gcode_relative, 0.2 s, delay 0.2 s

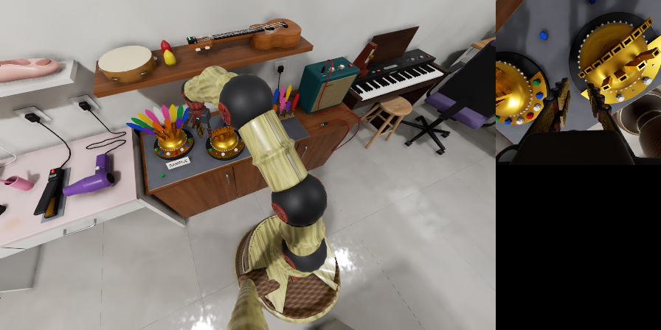R 688 217 121, 9 1 -100, -51 -86 -6, 34. Base. Camera 42 174 808, 49 -15 -86, -29 -96 0

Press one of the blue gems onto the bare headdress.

G91 G1 X29.2 Y-26.6 Z-11.7 A0.0 B-3.8 C1.5 S33.6
